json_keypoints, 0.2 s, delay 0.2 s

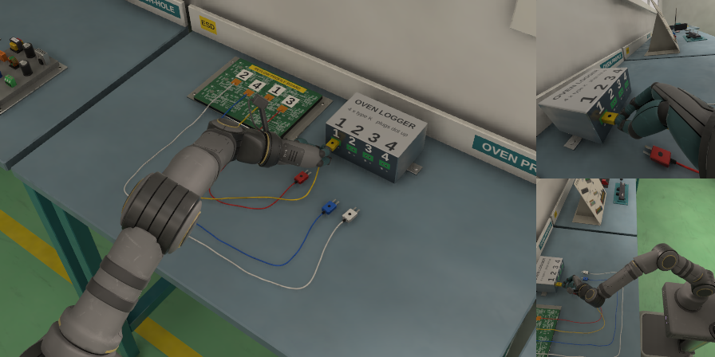R 691 34 43, 82 3 -58, 4 -100 0, 0, tips 8 36 102, 16 36 101, 5 37 55. Base. Camera -32 -485 965, 49 45 -75, 64 -77 -5
{"arm": {"points": [593.1, 30.2, 112.2, 690.8, 43.8, 43.1, 691.5, 23.8, 43.2], "thumb": [7.9, 35.9, 102.3], "index": [16.2, 36.2, 100.7], "middle": [5.3, 37.4, 55.1]}, "base": [0.0, 0.0, 0.000]}

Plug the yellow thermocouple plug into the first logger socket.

{"arm": {"points": [585.7, 28.4, 122.2, 683.1, 51.7, 53.3, 684.6, 13.0, 53.3], "thumb": [13.1, 19.0, 104.5], "index": [10.9, 67.7, 105.3], "middle": [5.3, 36.0, 61.5]}, "base": [0.2, 0.1, 0.000]}
